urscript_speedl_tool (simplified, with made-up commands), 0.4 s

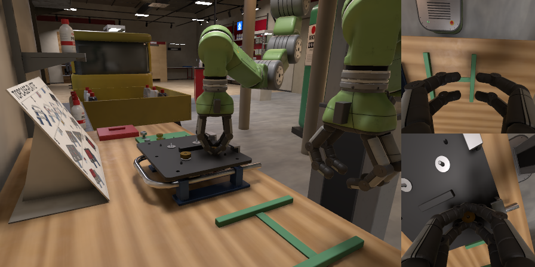R 35 218 620, 0 100 0, 100 0 7, 0, tips 19 -3 146, 18 4 144, -18 3 145, -18 -3 145. L 239 190 376, 0 100 0, 47 0 -88, 24, tips 18 20 131, 18 -20 131, -18 -20 131, -18 20 130. Base. Camera 302, 0 28 96, 100 0 0

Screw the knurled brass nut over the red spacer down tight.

right: speedl(in_tool([-0.001, 0.002, 0.002, 0.00, 0.00, 2.21]), a=5)
right: rq_move(255)
right: set_thumb([0.000, 0.000, 0.000])
right: set_index([0.000, -0.003, 0.000])
right: set_middle([0.000, 0.000, 0.000])
right: set_ring([0.000, 0.003, -0.001])
left: speedl(in_tool([0.000, 0.000, 0.000, 0.00, 0.00, 0.00]), a=5)
left: rq_move(206)
left: set_thumb([0.000, 0.000, 0.000])
left: set_index([0.000, 0.000, 0.000])
left: set_middle([0.000, 0.000, 0.000])
left: set_ring([0.000, 0.000, 0.000])
set_base([0.000, 0.000, 0.000])
